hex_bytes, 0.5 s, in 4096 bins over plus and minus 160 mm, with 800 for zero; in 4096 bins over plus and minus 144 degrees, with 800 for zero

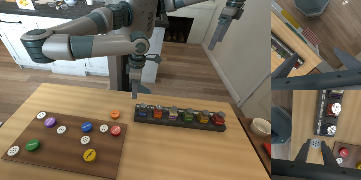R 23 471 481, 0 100 0, -11 0 -99, 38. L 424 275 668, 0 100 0, 65 0 76, 128. Base. Camera 593, 4 68 73, 100 -5 0

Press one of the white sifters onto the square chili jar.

F408DC7D280180080AFFF800800800800800800000800800800
